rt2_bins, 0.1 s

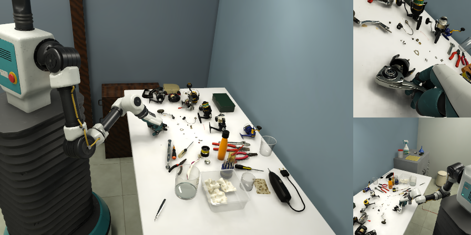R 367 -364 15, 2 -2 -100, 77 -64 3, 0, tips 17 65 112, 24 63 125, 5 44 119, -10 43 56, -22 42 51. Camera -636 -1075 877, 73 43 -53, 54 -84 8

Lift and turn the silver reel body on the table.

0 129 127 128 129 129 128 255 128 128 128 128 128 128 128 128 128 128 128 128 128 128 128
